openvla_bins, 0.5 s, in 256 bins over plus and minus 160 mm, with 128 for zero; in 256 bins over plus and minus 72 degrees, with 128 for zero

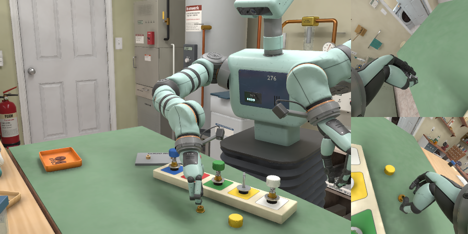R 57 192 804, 17 96 21, -14 23 -96, 15, tips 14 20 91, 14 58 91, 5 36 62. L 309 119 667, 0 97 23, -55 -19 81, 5, tips 14 -29 104, 20 -47 105, 5 -46 105. Base. Camera 1263, 0 -97 -23

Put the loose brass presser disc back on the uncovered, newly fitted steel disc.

128 147 133 128 128 128 19 129 132 127 128 122 128 128 128 128 128 128 128 128 128 128 0 128 128 128 128 128 128 128 128 128 128 128 128
